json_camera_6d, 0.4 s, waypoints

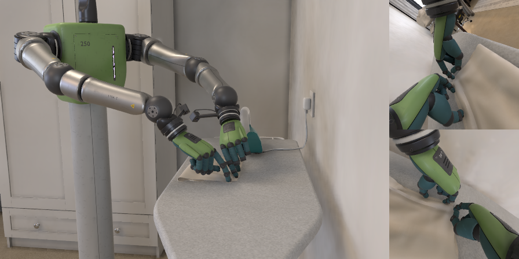R 28 131 1113, 12 95 27, 88 3 -48, 0, tips 33 78 94, 28 109 121, 6 40 64, -10 37 59, -22 38 54. L 115 113 1159, 30 95 10, 18 -16 97, 29, tips 15 -16 124, 15 -77 125, 6 -44 74, -9 -40 66, -21 -39 59. Camera 1219, -1 -98 -18
{"right": {"position": [0.028, 0.131, 1.113], "rotation": [0.466, -0.297, 0.833, 0.876, 0.025, -0.481], "gripper": 0.000, "thumb": [0.033, 0.078, 0.094], "index": [0.028, 0.109, 0.121], "middle": [0.006, 0.040, 0.064], "ring": [-0.010, 0.037, 0.059], "little": [-0.022, 0.038, 0.054]}, "left": {"position": [0.115, 0.113, 1.159], "rotation": [-0.937, 0.269, 0.223, 0.184, -0.163, 0.969], "gripper": 0.029, "thumb": [0.015, -0.016, 0.124], "index": [0.015, -0.077, 0.125], "middle": [0.006, -0.044, 0.074], "ring": [-0.009, -0.040, 0.066], "little": [-0.021, -0.039, 0.059]}}

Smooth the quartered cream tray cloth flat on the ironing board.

{"right": {"position": [0.029, 0.135, 1.114], "rotation": [0.467, -0.297, 0.833, 0.876, 0.026, -0.482], "gripper": 0.000, "thumb": [0.033, 0.078, 0.094], "index": [0.029, 0.110, 0.121], "middle": [0.005, 0.040, 0.064], "ring": [-0.010, 0.037, 0.059], "little": [-0.022, 0.037, 0.054]}, "left": {"position": [0.116, 0.115, 1.160], "rotation": [-0.938, 0.267, 0.222, 0.183, -0.163, 0.970], "gripper": 0.029, "thumb": [0.018, -0.017, 0.124], "index": [0.015, -0.077, 0.125], "middle": [0.007, -0.044, 0.074], "ring": [-0.010, -0.040, 0.065], "little": [-0.022, -0.039, 0.059]}}
